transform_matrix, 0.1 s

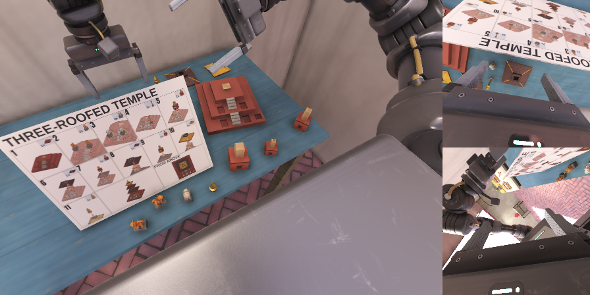R 449 -156 393, -7 94 -34, -43 -34 -84, 110. L 563 12 266, 0 0 -100, 0 100 0, 110. Base. Camera 112 -32 592, 47 -24 -85, -46 -89 0
right matrix: 0.899 -0.431 -0.074 0.449 -0.085 -0.339 0.937 -0.156 -0.429 -0.836 -0.342 0.393; gripper: 0.110
left matrix: -1.000 0.000 -0.001 0.563 0.000 1.000 0.002 0.012 0.001 0.002 -1.000 0.266; gripper: 0.110
base: 0.000 0.000 0.000

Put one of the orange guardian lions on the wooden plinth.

right matrix: 0.976 -0.098 -0.196 0.418 0.138 -0.420 0.897 -0.095 -0.170 -0.902 -0.397 0.414
left matrix: -1.000 0.000 0.000 0.563 0.000 1.000 0.001 0.012 0.000 0.001 -1.000 0.266
